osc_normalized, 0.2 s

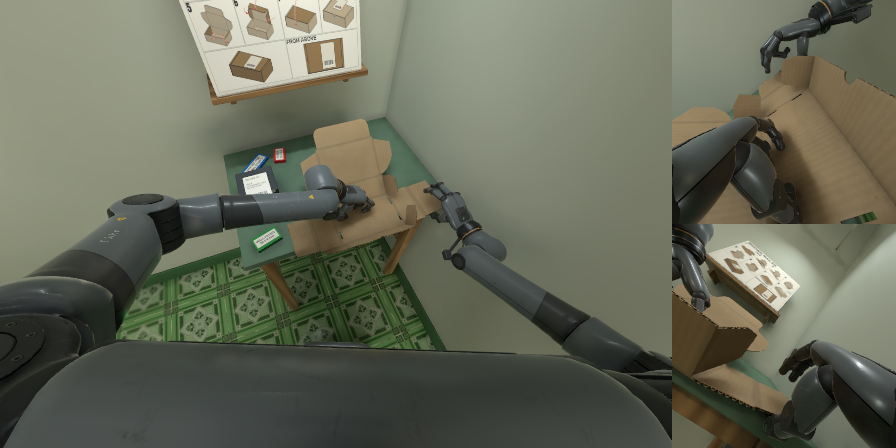R 588 -288 837, 72 30 -62, 58 23 78, 60, tips 16 8 123, 27 85 125, 6 85 124, -13 40 67. L 556 -42 802, 0 0 -100, -53 85 0, 29, tips 17 -15 108, 27 -77 109, 6 -44 75, -13 -40 67. Base. Head 2 58. Camera 116 4 1445, 53 2 -85, 3 -100 0

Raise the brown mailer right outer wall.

[0.017, 0.008, 0.216, -0.022, 0.065, -0.001, -0.26, 0.000, 0.000, 0.000, 0.000, 0.000, 0.000, 0.000, 0.000, 0.000, 0.000, 0.000, 0.000, 0.000, 0.000, 0.000, 0.000, 0.000, 0.000, 0.28, 0.000, -0.006, 0.000, 0.000, 0.000, 0.000, 0.000, 0.000, 0.000, 0.000, 0.000, 0.000, 0.000, 0.000, 0.000, 0.000, 0.000]
